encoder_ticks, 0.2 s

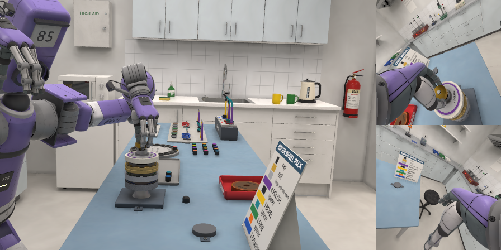R joints 38 132 45 114 -56 80 -132, 370 -197 364, 0 0 -100, 100 0 0, 96, tips 15 -12 123, 21 106 124, 4 106 125, -13 107 122. L joints 104 81 -36 137 100 -83 26, 376 222 180, 0 0 -100, -85 53 0, 33, tips 15 -23 124, 23 -71 125, 6 -70 125, -10 -43 56. Torso joints 349. Base. Camera 1038 -720 427, -47 87 -17, 88 48 3
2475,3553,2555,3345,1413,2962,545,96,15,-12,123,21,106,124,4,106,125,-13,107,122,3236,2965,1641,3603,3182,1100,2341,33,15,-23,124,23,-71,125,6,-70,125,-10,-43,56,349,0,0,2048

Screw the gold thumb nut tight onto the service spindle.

2475,3553,2555,3344,1413,2962,545,96,15,-12,123,21,106,124,4,106,125,-13,107,122,3199,2958,1651,3534,3289,1125,2085,18,17,-37,121,23,-64,124,6,-66,123,-10,-43,56,349,0,0,2048
